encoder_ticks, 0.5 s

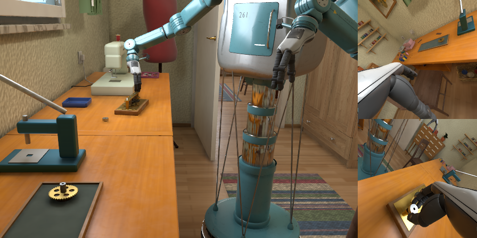R joints -9 57 9 50 104 -77 -113, 244 -587 84, 0 -1 -100, 51 86 -1, 24, tips 16 27 125, 24 66 126, 7 65 126. L joints 7 39 -4 132 24 -94 36, 407 318 269, 0 0 -100, -98 -19 0, 96, tips 15 12 123, 21 -106 124, 4 -106 125. Torso joints 422. Base. Camera 1175 748 413, -65 -70 -29, -74 67 2
1942,2701,2153,2618,3233,1169,764,24,16,27,125,24,66,126,7,65,126,2130,2494,2004,3551,2319,979,2462,96,15,12,123,21,-106,124,4,-106,125,422,0,0,2048

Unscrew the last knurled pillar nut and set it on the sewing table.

1571,2639,2331,2978,3147,1671,1462,33,15,22,125,24,71,126,7,71,126,2129,2494,2003,3550,2318,981,2462,96,15,12,123,21,-106,124,4,-106,125,423,0,0,2048
